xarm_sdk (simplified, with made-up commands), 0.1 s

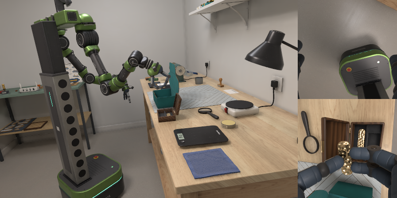R 178 -805 1047, 9 -41 -91, -76 56 -33, 8, tips 0 -13 130, 12 11 130, -12 11 130. L 555 24 757, 2 -1 -100, -39 -92 0, 126, tips 0 75 145, 12 -74 147, -12 -74 147. Base. Camera -701 -1573 1323, 67 69 -28, 69 -72 -10
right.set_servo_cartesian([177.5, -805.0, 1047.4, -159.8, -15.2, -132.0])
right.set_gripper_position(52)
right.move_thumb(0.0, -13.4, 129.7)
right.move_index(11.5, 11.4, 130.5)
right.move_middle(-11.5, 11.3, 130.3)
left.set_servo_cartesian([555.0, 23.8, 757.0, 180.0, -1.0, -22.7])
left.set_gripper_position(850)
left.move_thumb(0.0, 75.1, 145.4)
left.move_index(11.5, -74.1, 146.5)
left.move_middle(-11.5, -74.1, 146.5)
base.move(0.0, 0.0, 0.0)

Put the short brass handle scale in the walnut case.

right.set_servo_cartesian([176.7, -805.8, 1047.2, -159.9, -15.2, -132.0])
right.set_gripper_position(0)
right.move_thumb(0.0, -2.5, 122.8)
right.move_index(11.5, 3.6, 126.4)
right.move_middle(-11.5, 4.6, 126.9)
left.set_servo_cartesian([554.6, 23.3, 757.1, 180.1, -1.0, -22.7])
base.move(20.2, 32.2, -2.3)
